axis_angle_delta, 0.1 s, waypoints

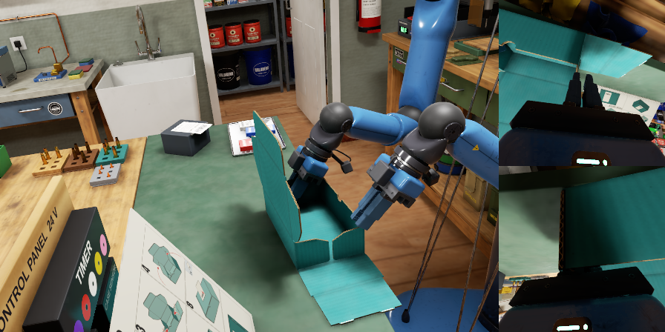R 561 -119 926, 56 -8 -83, 10 99 -3, 13. L 514 127 999, 62 -13 -77, 10 99 -8, 10. Base. Camera 893 714 1493, -25 -85 -46, -94 34 -11

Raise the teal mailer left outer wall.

right position: 0.1 -0.2 -0.6; rotation: -1.00 -0.04 -0.03 3.8; gripper: 0.5
left position: -0.7 1.3 0.0; rotation: -1.00 -0.04 0.00 2.9; gripper: 0.2
base: 0.0 0.0 -0.1
